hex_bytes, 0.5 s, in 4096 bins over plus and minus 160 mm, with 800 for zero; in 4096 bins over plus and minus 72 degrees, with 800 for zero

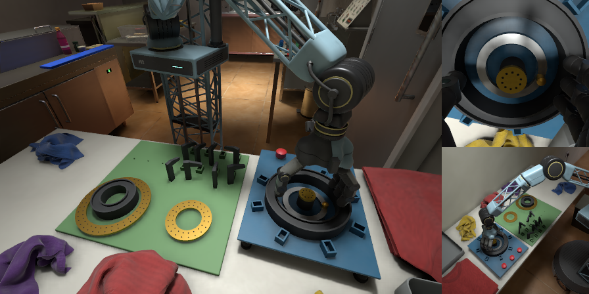R 217 426 376, 1 100 0, 100 -1 -4, 126, tips 0 -77 176, 30 69 178, 0 71 178, -30 68 178. Camera 533, -2 60 80, 100 3 0

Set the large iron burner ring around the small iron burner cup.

7FC7F78647F97FF7FF22A8005E680280097A7FE8009557F88009877FF
